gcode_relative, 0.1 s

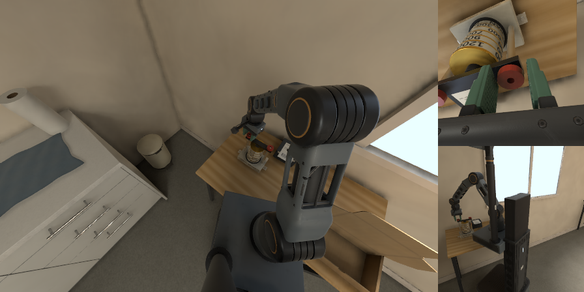R 464 132 203, -1 0 -100, 59 80 0, 38. Base. Head 13 58. Camera 8 182 782, 52 12 -85, 23 -97 0

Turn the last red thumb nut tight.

G91 G1 X0.2 Y-0.2 Z0.6 A0.0 B0.0 C0.2 S13.4
